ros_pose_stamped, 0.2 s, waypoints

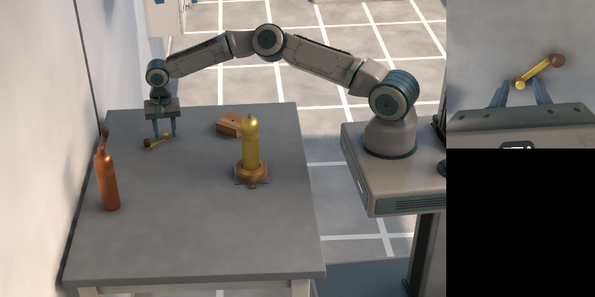R 710 -249 20, 0 -1 -100, 100 3 0, 44. Base. Camera 596 1477 1175, -3 -81 -58, -100 8 -5
pose: {position: {x: 0.7102, y: -0.2490, z: 0.0198}, orientation: {x: 0.696, y: 0.718, z: -0.005, w: 0.004}}
gripper: {position: 0.0438}
base: {forward: 0.0000, left: 0.0000, turn_left: 0.000}

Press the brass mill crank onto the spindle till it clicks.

pose: {position: {x: 0.7096, y: -0.2487, z: 0.0198}, orientation: {x: 0.696, y: 0.718, z: -0.005, w: 0.004}}
gripper: {position: 0.0037}
